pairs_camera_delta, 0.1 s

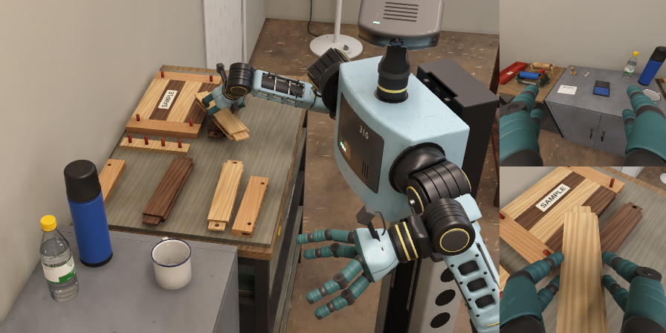R -88 -173 2086, -29 27 92, 89 -28 36, 48, tips 19 -32 131, 19 32 131, -19 35 131, -19 -34 131. L 100 170 1126, -92 35 17, -7 -57 82, 112, tips 19 66 131, 19 -66 131, -19 -66 131, -19 66 131. Base. Camera 1222, -1 -80 -60

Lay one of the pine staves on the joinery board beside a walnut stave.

R: position x=+32 y=-18 z=+24 rotation rx=+0.1 ry=+10.4 rz=+7.4 grip=+1 thumb thumb_x=+0 thumb_y=+0 thumb_z=+0 index index_x=+0 index_y=+1 index_z=+0 middle middle_x=+0 middle_y=-31 middle_z=-9 ring ring_x=+0 ring_y=+27 ring_z=-7 | L: position x=+0 y=+0 z=+0
